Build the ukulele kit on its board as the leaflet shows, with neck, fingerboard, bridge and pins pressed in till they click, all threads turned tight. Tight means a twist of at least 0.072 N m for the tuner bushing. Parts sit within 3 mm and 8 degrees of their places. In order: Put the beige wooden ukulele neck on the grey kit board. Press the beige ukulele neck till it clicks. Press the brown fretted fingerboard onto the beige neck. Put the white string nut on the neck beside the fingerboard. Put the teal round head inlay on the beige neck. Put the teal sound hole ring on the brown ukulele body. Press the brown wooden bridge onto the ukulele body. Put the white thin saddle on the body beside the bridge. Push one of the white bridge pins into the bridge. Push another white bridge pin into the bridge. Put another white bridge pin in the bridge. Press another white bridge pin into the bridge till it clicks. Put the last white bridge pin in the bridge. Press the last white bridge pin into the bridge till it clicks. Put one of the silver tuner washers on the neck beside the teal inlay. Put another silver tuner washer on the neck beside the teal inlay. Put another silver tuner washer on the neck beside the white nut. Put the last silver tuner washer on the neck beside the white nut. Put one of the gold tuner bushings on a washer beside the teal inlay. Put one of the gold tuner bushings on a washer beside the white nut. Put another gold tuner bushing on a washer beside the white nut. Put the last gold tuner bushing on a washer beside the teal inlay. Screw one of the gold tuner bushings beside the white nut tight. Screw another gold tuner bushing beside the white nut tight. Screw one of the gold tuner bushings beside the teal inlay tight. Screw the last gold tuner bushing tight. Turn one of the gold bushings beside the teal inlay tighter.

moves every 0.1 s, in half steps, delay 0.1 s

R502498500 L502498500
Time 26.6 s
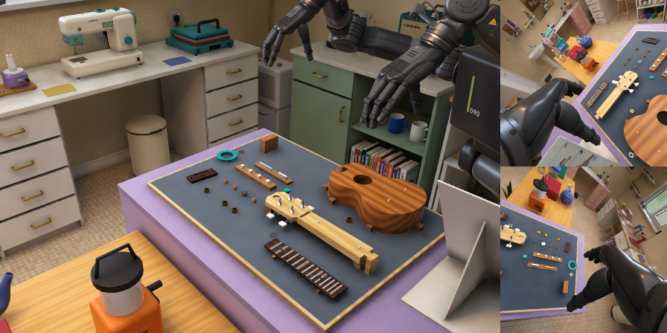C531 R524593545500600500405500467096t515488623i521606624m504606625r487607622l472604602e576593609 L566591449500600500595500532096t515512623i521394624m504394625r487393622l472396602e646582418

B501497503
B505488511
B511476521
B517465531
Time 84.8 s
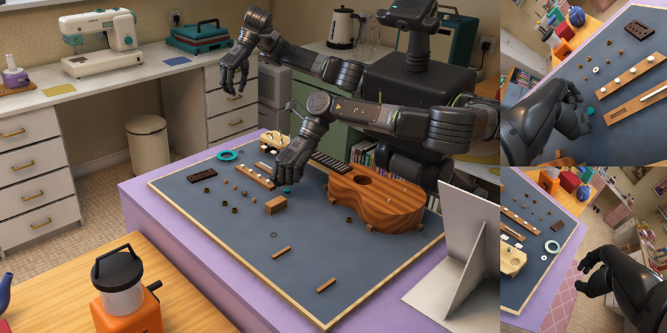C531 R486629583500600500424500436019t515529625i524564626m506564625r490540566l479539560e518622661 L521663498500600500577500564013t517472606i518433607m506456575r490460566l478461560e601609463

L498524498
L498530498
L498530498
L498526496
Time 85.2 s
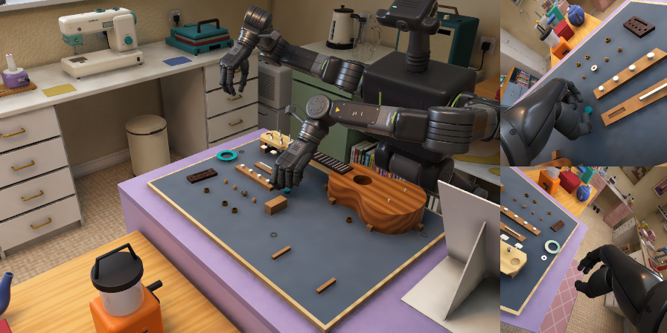C531 R486629583500600500424500436019t515529625i524564626m506564625r490540566l479539560e518622661 L521667498500600500577500564013t517472606i518433607m506456575r490460566l478461560e600611463

L498520496
hold
Lt500498500i500502500
Lt500495500i500505500
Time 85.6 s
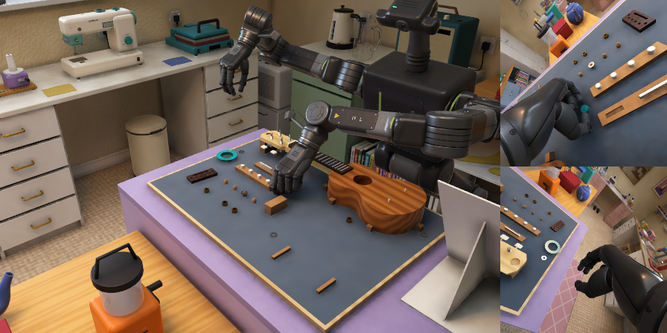C531 R486629583500600500424500436019t515529625i524564626m506564625r490540566l479539560e518622661 L521669498500600500577500564013t517472606i518433607m506456575r490460566l478461560e600612463

hold
Li500505500
Li501505500
Lt500499500i500505500
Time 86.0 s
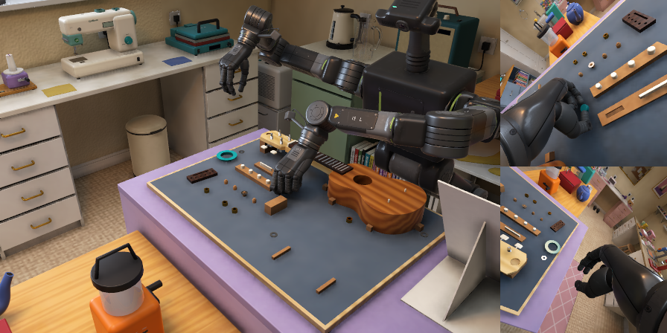C531 R486629583500600500424500436019t515529625i524564626m506564625r490540566l479539560e518622661 L521669498500600500577500564005t517468606i518439608m506456575r490460566l478461560e600612463

L500504498t500501500i500501500
Lt501500499i501502499m500500499r500500499l501500499
Lt501498499i501503498m500500497r500500497l501500497
Lt501498499
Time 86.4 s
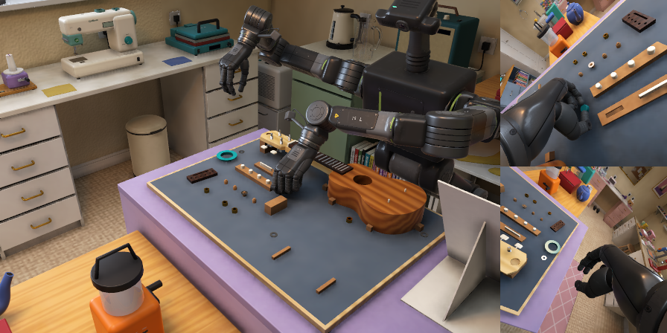C531 R486629583500600500424500436019t515529625i524564626m506564625r490540566l479539560e518622661 L521669498500600500577500564005t518468606i519440608m506456573r490460565l479461559e600612463

L498500498t500496498i500504498m500500497r500500497l500500497
L498488498t500496498i500505498m500500497r500500497l500500497
L496472502t500495498i501506498m500500497r500500497
L495454520498506498500t500494498i501507497m500500497r500500497l501499498
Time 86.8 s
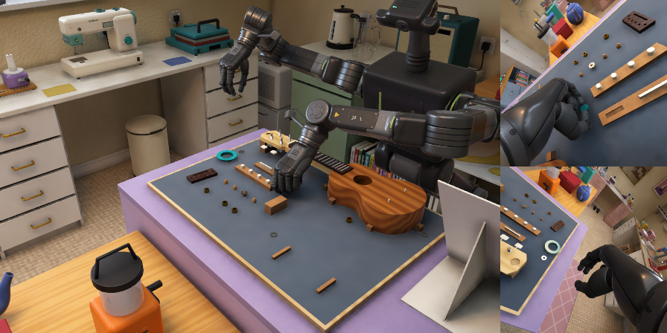C531 R486629583500600500424500436019t515529625i524564626m506564625r490540566l479539560e518622661 L521667498500600500577500564005t518468606i518440608m506456569r490460561l479461555e600611463

L490444545496512498500t500494497i501508496m500500497r500500497l501499498
L486446579494520496500e470454548
L481452605494526494500m500500497r500499498l500499498e457452566
L478460621492532494500e452456579
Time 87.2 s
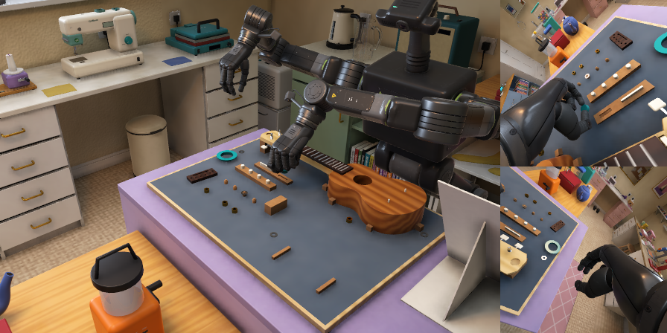C531 R486629583500600500424500436019t515529625i524564626m506564625r490540566l479539560e518622661 L519656512502600496584500555004t518468607i518440608m506456566r490460558l479460553e595604471

L479462627492534494500m500500497r500499498e451462589
L479460629490534497500e455464592
L481466627490532497500m500499498r499499499l500499499e457470598
L478468623492532496500e463470602
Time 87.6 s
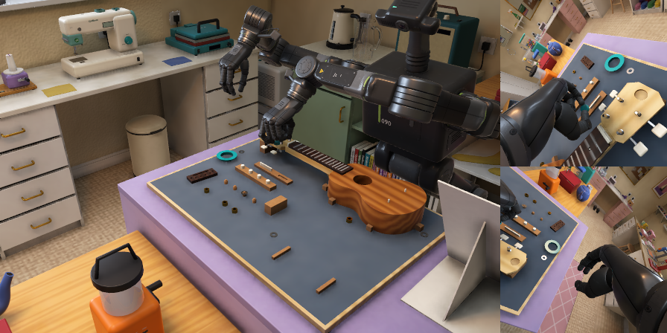C531 R486628583500600500424500436019t515529625i524564626m506564625r490540566l479539560e518622661 L514648537504599488594501534005t518468607i518440608m506456563r490459557l479459552e585599488

L482480613492530496500
L485504589494524498500r500498499
L491532563496516500500
L493542528
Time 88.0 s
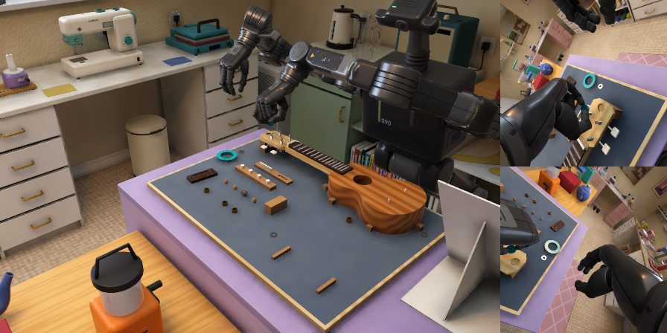C531 R486629583500600500423500436019t515529625i524564626m506564625r490540566l479539560e518622661 L512648556504598483598500518005t518468607i518440608m506455563r490457556l478458551e580599502

L496538508
L498524496
hold
hold
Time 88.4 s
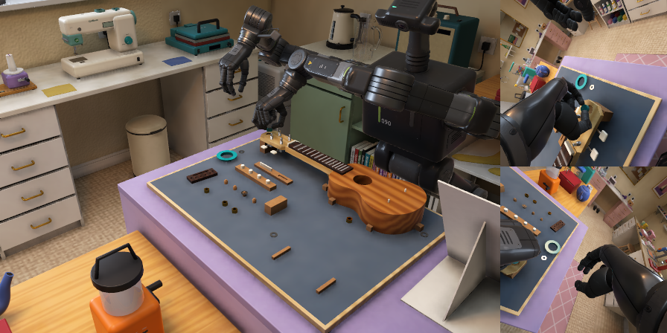C531 R486629583500600500424500436019t515529625i524564626m506564625r490540566l479539560e518622661 L511653557503598483598500518005t518468607i518440608m506455563r490457556l478458551e579601502

hold
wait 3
L500504498498502500500
L500508498496502498500
L498510498494502498500
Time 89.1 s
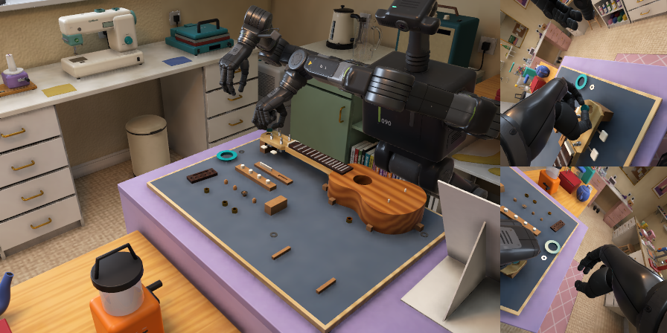C531 R486629583500600500424500436019t515529625i524564626m506564625r490540566l479539560e518622661 L511653557503598482599500517005t518468607i518440608m506455563r490457556l478458551e579601503

L498510498
L498508498
L500508496
L500508496
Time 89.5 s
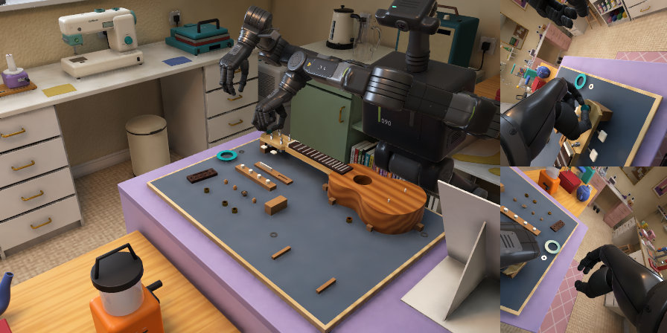C531 R486629583500600500424500436019t515529625i524564626m506564625r490540566l479539560e518622661 L511654557503598480599500517005t518468607i518440608m506455563r490457556l478458551e578602503

hold
hold
L498504500
L498506500502500500500
L500506500504500500500
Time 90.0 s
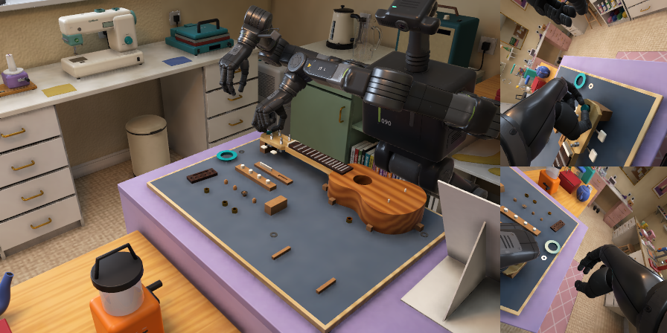C531 R486629583500600500424500436019t515529625i524564626m506564625r490540566l479539560e518622661 L511655557503598480599500517005t518468607i518440608m506455563r490457556l478458551e578602503

L500504498508500500500
L500502496512500501500
L500504494516500503500
L500504492518500503500
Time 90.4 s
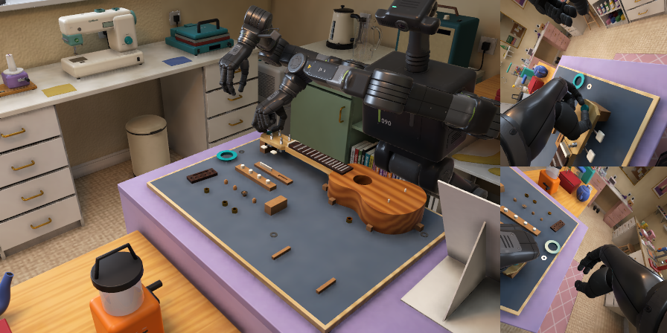C531 R486629583500600500424500436019t515529625i524564626m506564625r490540566l479539560e518622661 L511655557503599485599500517005t518468607i518440608m506455563r490457556l478458551e579603500

L500506494518500503500
L498504494514500501500
L498504496510500501500
hold
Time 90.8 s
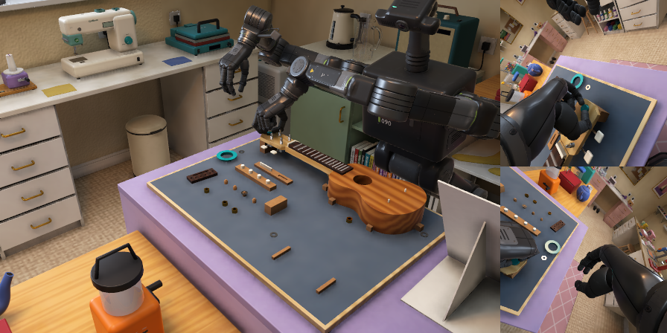C531 R486629583500600500424500436019t515529625i524564626m506564625r490540566l479539560e518622661 L511656557501600496599500517005t518468607i518440608m506455563r490457556l478458551e579606495

L500504498
hold
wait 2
Rt500499500i500503500
Rt500490502i499513503m499492494
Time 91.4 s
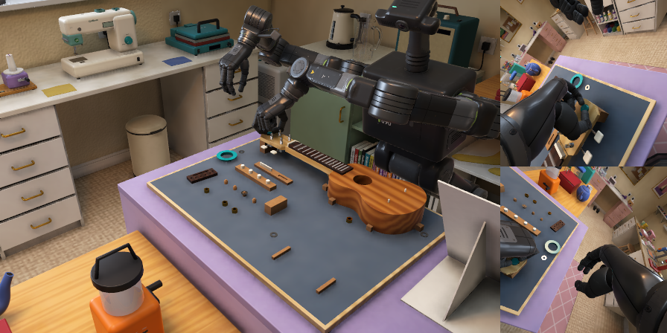C531 R486629583500600500424500436020t515529625i524564626m506564625r490540566l479539560e518622661 L511656557501600497599500517005t518468607i518440608m506455563r490457556l478458551e579606495

Rt499476502i496527502m499481477
Rt500469500i493534498m500480461
Rt501469497i494528496m501489459
Rt501480496i495516496m501497476
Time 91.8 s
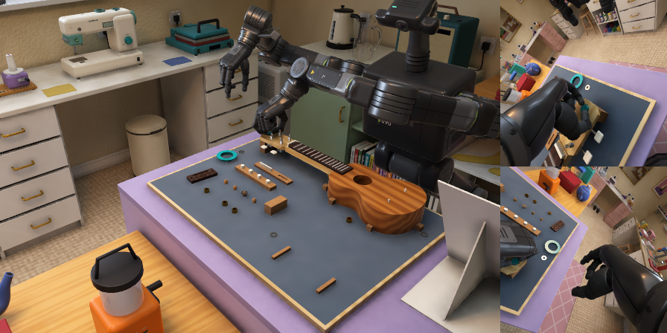C531 R486629583500600500424500436051t515503626i519595627m506543593r490540566l479539560e518622661 L511656557501600497599500517005t518468607i518440608m506455563r490457556l478458551e579606495

Rm500499491
Rm500501496
Rm500501497
R497506488t500509502i500495502 Lt500497498i501504498
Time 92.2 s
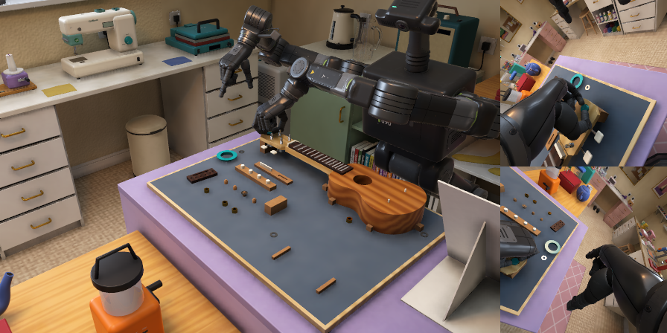C531 R486629583500600500424500436071t515489623i515606624m506543576r490540566l479539560e518622661 L511656557501600497599500517005t518468607i518440608m506455563r490457556l478458551e579606495

R493514476t500515502i500489502 Lt499500500i500501500
R488528457t500516498i500489501 Lt500501500i500499500
R481544439t500511494i500488498 Lt500502500i500498500
R476556423t500509487i500489491 L498492496t501503500i500497500
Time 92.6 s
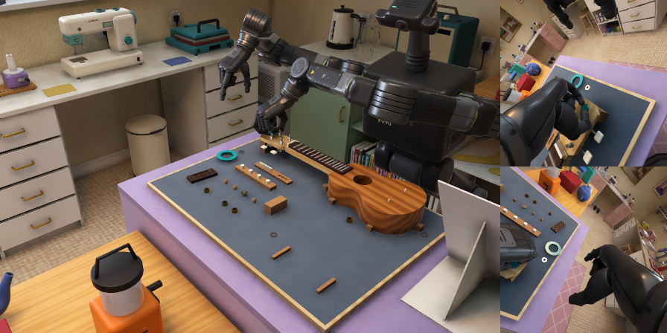C531 R485632578500600500424500436049t515504623i515594625m506544575r490540566l479539560e515621657 L511656557501600497599500517006t517468607i518440608m506455563r490457556l478458551e579606495

R471566411t500510485i500487484 L500474496t500503500i499495500m500501505r500500503l500500502e505468516
R471568405t501510488i501489485 L511456481500496500500t500501500m500502507r500502506l500501504e516460497
R469572403t501513494i501490491 L532448456500492500500i500498500m500501509r500501504l501503504e529454474
R471568407t501510498i501490497 L552450425502488500500i500500499r500502505l501502505
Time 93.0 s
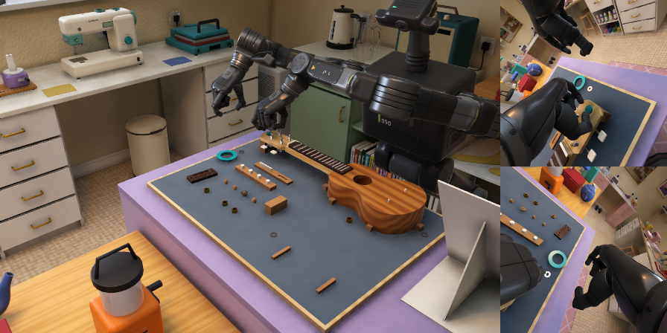C531 R480644561500600500424500436028t516517608i516577609m506544575r490540566l479539560e508622646 L513650555501600497598500518010t518471607i517435608m506457568r490458560l478459554e582601492

R474564415 L567460406502486500500m500499504r500501504l500500503
R476558427t501506500i501495500 L575470396502484500500m500500502r500502503l500500503
R479552441t500501500i500499500 L579474394500484500500m500500502r500500502e576468420
R486542461t500498499i501496499m500500499r500500499l500500499 L577476394500484498500r500500502
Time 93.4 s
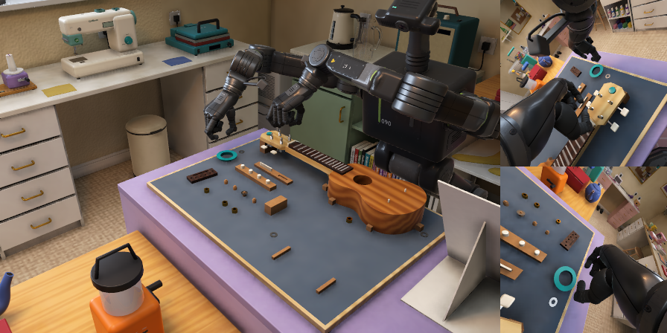C531 R475656545500600500424500435014t517527607i517569608m506543575r490540566l479539560e504624635 L526642538500600498596501527010t517471607i518435608m507457573r490460564l478460558e595597475

R493536478i500498500r500500499l500501500e502500506 L579476394500484498500l500500501
R495524490t500501500i500499500r500500499l500500501e505498514 L577476394502484498500
R498512496t501506498i501495498m500500499r500500499l500500499 L578474392500482498500
Rt500501500i500499500m500500501r500500501l500499500 L578476390500482498500
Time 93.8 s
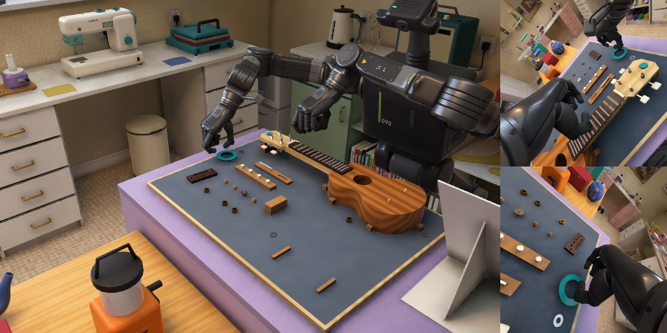C531 R474662542500600500424500435014t517525606i517567608m506543574r490540565l479539560e503624633 L541637518500600499593501538010t518471607i518435608m507457574r490460566l478461559e613596460

Rt500501500i500498500m500500501r500500501 L576476392500484500500
Rt501506498i501494498m500500498r500500499l500500499 L576476392502484500500e614500454
Rt500501500i500499500m500501500r500501500l500501500 L577476394502484498500e616502462
Ri499502501m500500501r500500501 L577476394500484498500e617506470
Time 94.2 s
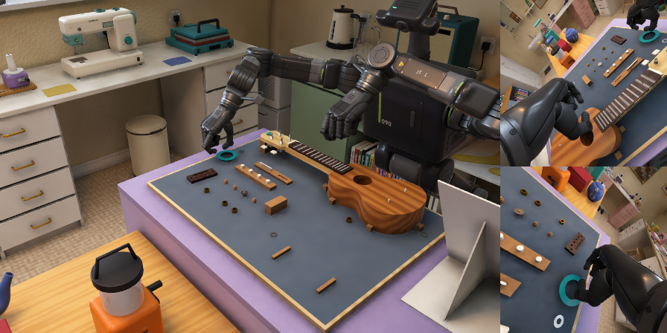C531 R474662542500600500424500435007t518531605i518561606m506543573r490540565l478539559e503624633 L557632497500600499588501548010t518471607i518435608m507457574r490460566l478461559e634598450

Rt500497502r500500501 L577478394500484498500e617514476
L575478396500484500500
Ri500501500 L571478400502484500500
L564480413502486500500
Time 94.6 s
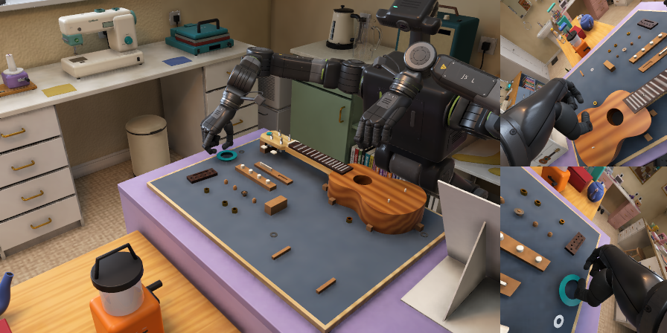C531 R474662542500600500424500436010t518528606i517565608m506543574r490540566l478539559e503624633 L570627480500600500583500556010t518471607i518435608m507457574r490460566l478461559e650601446

L552484425500488498500
L539488442500492498500
L526492459500494500500
L515496475500496500500
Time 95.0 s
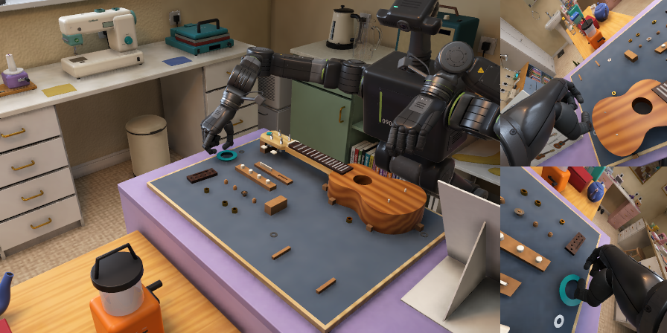C531 R474662542500600500424500436011t518528607i518566608m506543575r490540566l478539559e503624633 L582623465500600500578500563010t518470607i518435608m507457574r490460566l478461559e664606446

L507500488
hold
hold
hold
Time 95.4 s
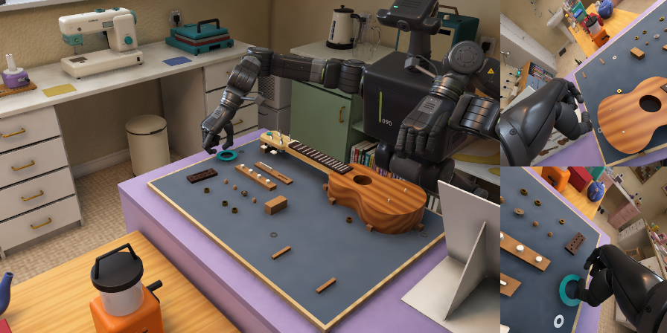C531 R474662542500600500424500436011t518528607i518566608m506543575r490540566l478539559e503624633 L584623462500600500577500564010t518471607i518435608m507457574r490460566l478461559e666607446

hold
hold
hold
R498504500
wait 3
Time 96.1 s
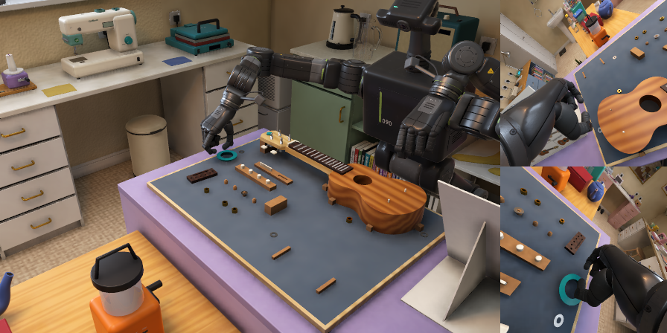C531 R474662542500600500424500436011t518528607i518566608m506543575r490540566l478539559e503624634 L584623462500600500577500564010t518471607i518435608m507457574r490460566l478461559e666607446

R498514498 L498504496
R498524498
R498530500502502498500
R498528500
R498524498
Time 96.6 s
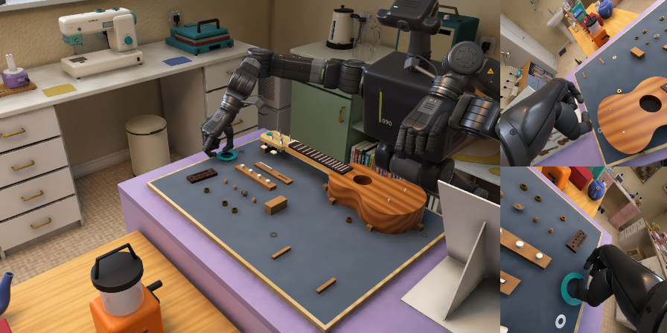C531 R474665542500600500423500436011t518528607i518566608m506543575r490540566l478539559e503625634 L584623462500600500577500564010t518471607i518435608m507457574r490460566l478461559e666607446

R498518498
R498510496
Rt500503500i500497500
Rt500505500i500495500
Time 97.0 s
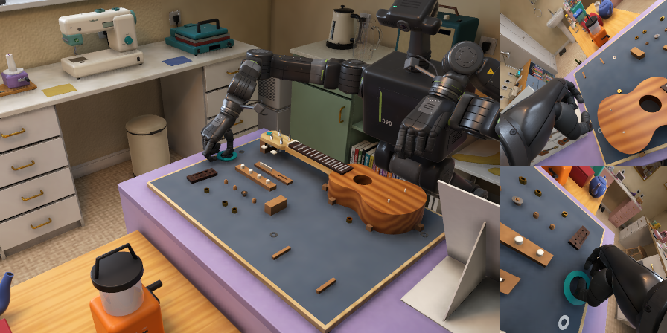C531 R474669542501600500423501436011t518528607i518566608m506543575r490540566l478539559e503626634 L584623462500600500577500564010t518471607i518435608m507457574r490460566l478461559e666607446

hold
Ri501495500
Ri501495500
Rt500501500i501495500
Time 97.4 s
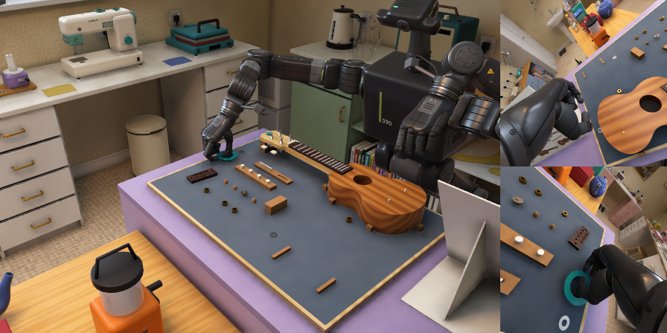C531 R474669542500600500423501436003t518533607i518560608m506543574r490540566l478539559e503627634 L584623462500600500577500564010t518471607i518435608m507457574r490460566l478461559e666607446

Rt500502500i500495500
Rt500503500i500495500
Rt500500499i500499499
Rt500502498i500497498m500500498r500500499l501500499
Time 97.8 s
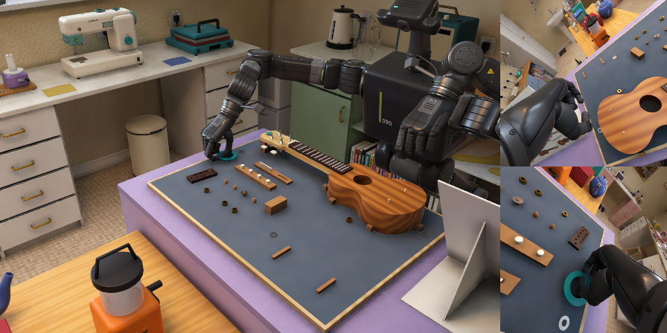C531 R474669542500600500423501436001t518534607i518556609m506543574r490540566l478539559e503626634 L584623462500600500577500564010t518471607i518435608m507457574r490460566l478461559e666607446

Rt501505496i501496496m500500497r500500497l501500497
Ri501496498m500500497
Rt501504498m500500497r500500497
Rt500503499i500497500m500500497r500500497l500500498
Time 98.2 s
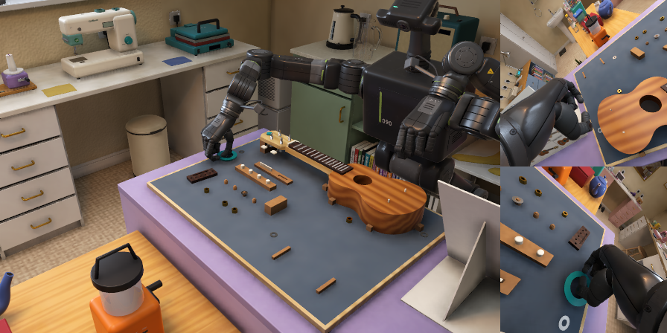C531 R474669542500600500423501436000t518534606i519556608m506543571r490540563l479540557e503627634 L584623462500600500577500564010t518471607i518435608m507457574r490460566l478461559e666607446

R500500498i500497499m500500497l500500498
R500492498m500500497r500501498l500501498
R500480498
R508464492
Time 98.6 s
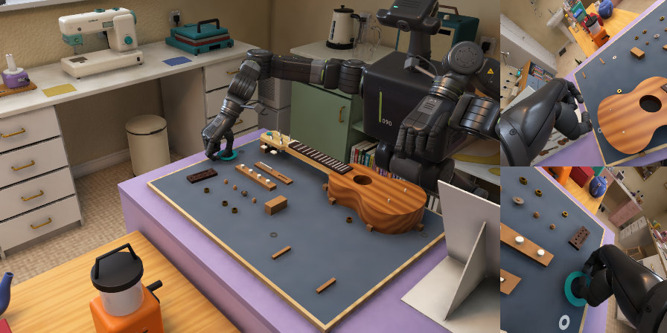C531 R474668542501600500423501436000t518534607i519555608m506543568r490540561l479540555e503626634 L584623462500600500577500564010t518471607i518435608m507457574r490460566l478461559e666607446

R521456483
R544460468
R562468455
R583476440
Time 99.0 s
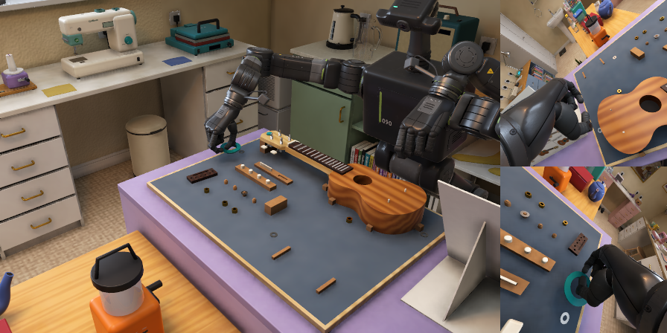C531 R478660540500600500423500436000t518534607i519555608m506543567r490541560l479541554e503624632 L584623462500600500577500564010t518471607i518435608m507457574r490460566l478461559e666607446

R595480433
R602482429500498502500
R606482428t500504498i501496498m500501500r500501499e496462424
R608482426m500501499r500501498l500500499
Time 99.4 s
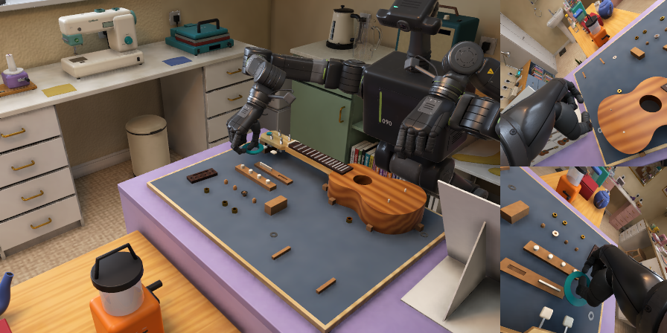C531 R496656528500600500423500436000t518534607i519555608m506543567r490541560l479541554e500620620 L584623462500600500577500564010t518471607i518435608m507457574r490460566l478461559e666607446

R606482428t500505497i501495497m500501498l500501498
R606484428m500500497r499501497
R606484428500500500500t501506497m500500497l500501498
R606484428
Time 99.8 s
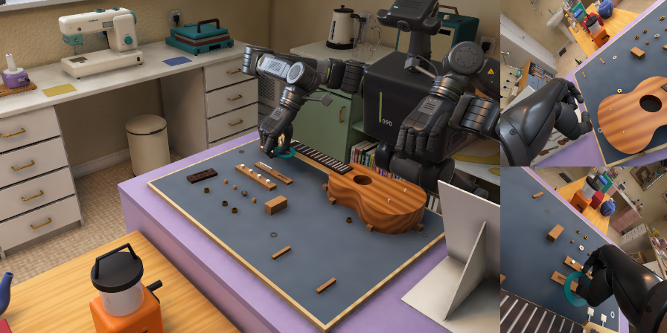C531 R520651513499600500423499436001t517534607i519555608m506544565r490542558l478542552e502612595 L584623462500600500577500564010t518471607i518435608m507457574r490460566l478461559e666607446

R608482426498500500500m500501499r500501499
R608482426498500500500
R606484428
R601486433
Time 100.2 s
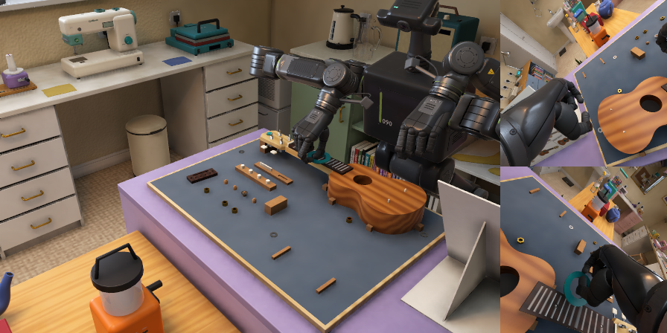C531 R542647499498600499423498436001t518534607i519555608m506545563r490543556l478542551e511607573 L584623462500600500577500564010t518471607i518435608m507457574r490460566l478461559e666607446

R593492439
R575504448
R560516459498500500500
R531528476
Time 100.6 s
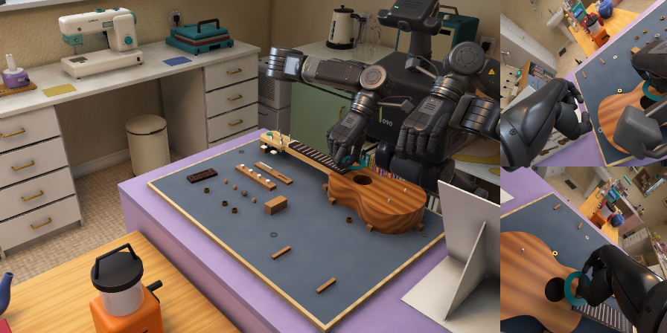C531 R560646487498600500423498436001t518534607i519555608m506545563r490543556l478542551e522604558 L584623462500600500577500564010t518471607i518435608m507457574r490460566l478461559e666607446

R510530491
R498522500
R496510500
hold
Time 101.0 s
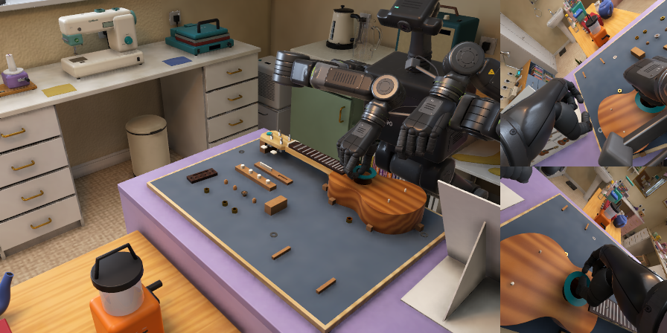C531 R562650486498600499423498436001t518534607i519555608m506545563r490543556l478542551e523606556 L584623462500600500577500564010t518471607i518435608m507457574r490460566l478461559e666607446

hold
hold
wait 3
R496502500
R494502502
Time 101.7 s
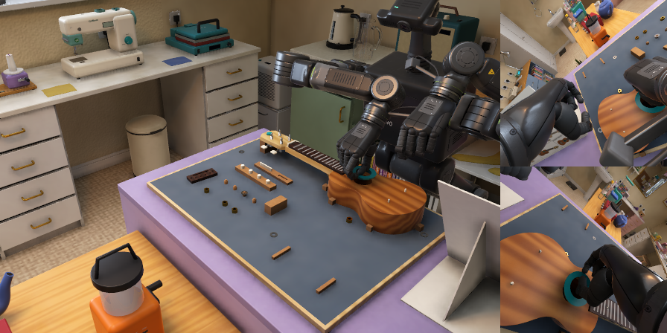C531 R562650486498600499423498436001t518534607i519555608m506545563r490543556l478542551e523606556 L584623462500600500577500564010t518471607i518435608m507457574r490460566l478461559e666607446

hold
hold
hold
R498504498500500502500
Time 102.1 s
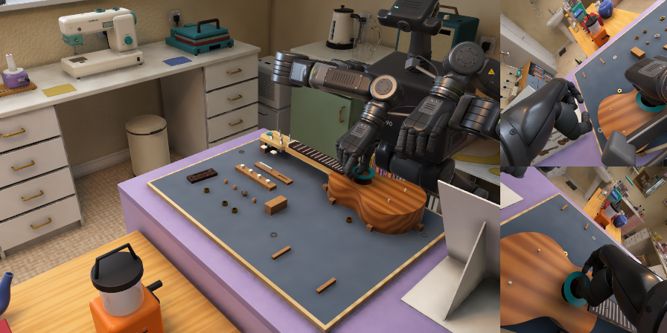C531 R562650486498600499423498436001t518534607i519555608m506545563r490543556l478542551e523606557 L584623462500600500577500564010t518471607i518435608m507457574r490460566l478461559e666607446

R500506500496500506500
R502506502493500510500
R502508502493500510500
R498510500
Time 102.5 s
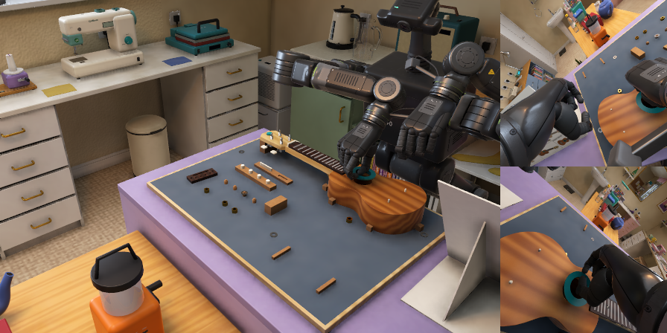C531 R562651486493600495424491436001t518534607i519555608m506545563r490543556l478542551e524605556 L584623462500600500577500564010t518471607i518435608m507457574r490460566l478461559e666607446

R496510500
R496510500
R496508500
R498508498
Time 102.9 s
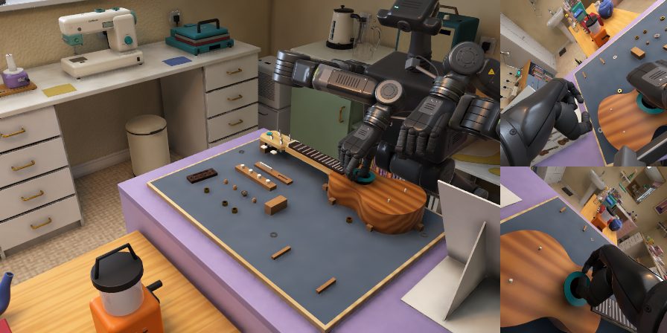C531 R562652486492600495424490436001t518534607i519555608m506545563r490543556l478542551e523606556 L584623462500600500577500564010t518471607i518435608m507457574r490460566l478461559e666607446

R498508500
R500506500
R498506502502500498500
R498506500
